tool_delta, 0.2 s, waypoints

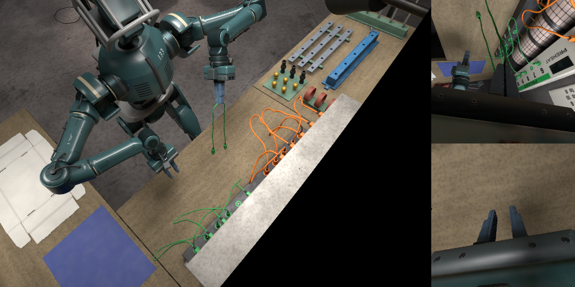R -263 996 451, 22 96 -20, -68 0 -73, 23. L -57 779 632, -4 75 -66, 78 -39 -49, 2. Base. Camera 1134, -8 86 50, 100 9 0

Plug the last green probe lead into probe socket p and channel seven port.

L500500500500500500499 B500500500
